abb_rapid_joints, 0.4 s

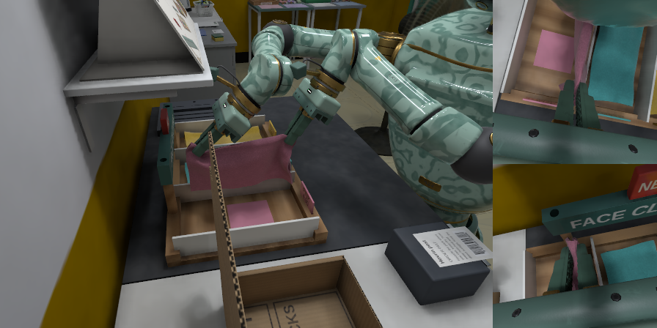R joints 116 39 -98 92 82 -96 111, 710 -268 182, 65 -31 -69, -43 -90 0, 8. L joints 96 -16 -65 79 90 -123 99, 532 -180 186, 47 -22 -86, -43 -90 0, 5. Torso joints 189. Base. Camera 954 239 522, -48 -67 -57, -81 59 -1
T_ROB_R: MoveAbsJ [116.1,38.7,-97.7,91.6,81.6,-96.0,111.3], vmax, fine, tool0;
T_ROB_R: g_MoveTo 8.2;
T_ROB_L: MoveAbsJ [96.5,-16.0,-65.3,79.5,89.6,-123.3,99.4], vmax, fine, tool0;
T_ROB_L: g_MoveTo 5.2;
Set_torso [189.4];
Set_base [0.0,0.0,0.0];

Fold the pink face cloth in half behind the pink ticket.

T_ROB_R: MoveAbsJ [113.2,38.9,-97.4,88.5,80.6,-92.5,107.7], vmax, fine, tool0;
T_ROB_R: g_MoveTo 4.3;
T_ROB_L: MoveAbsJ [93.7,-17.6,-66.4,75.3,85.5,-118.9,94.8], vmax, fine, tool0;
T_ROB_L: g_MoveTo 4.3;
Set_base [0.2,0.2,0.0];
